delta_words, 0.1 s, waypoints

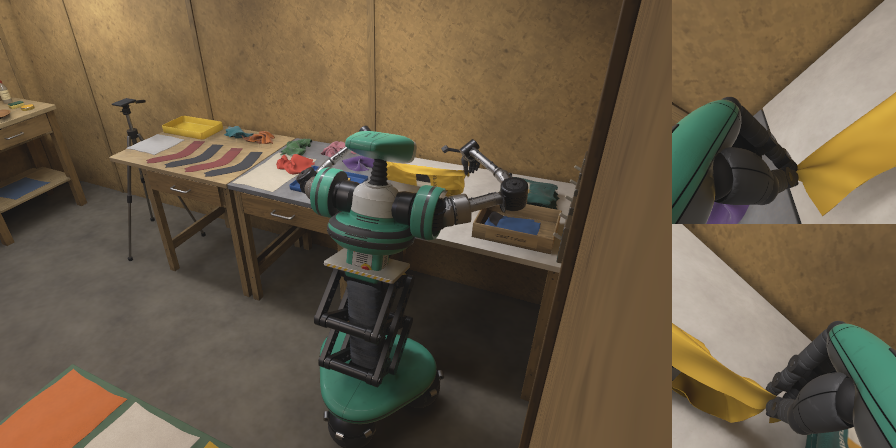R 534 1002 2007, 7 98 20, 33 -21 92, 0, tips 14 36 126, 22 50 126, 1 52 127, -13 47 122, -27 49 109. L 189 1003 2186, 12 98 17, -57 20 -80, 0, tips 13 -42 125, 17 -51 126, 6 -45 63, -10 -43 56, -22 -42 51. Base. Camera 1164, -3 53 85, 100 5 0

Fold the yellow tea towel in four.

R left 15 down 31 near 30 tipnear 4 tipleft 2t505537482i496480491m504487493r500500500l500500500 L left 16 down 31 near 30 tipnear 2 tipleft 1 open 1t506467483i507532482m500500500r500500500l500500500 B501500501
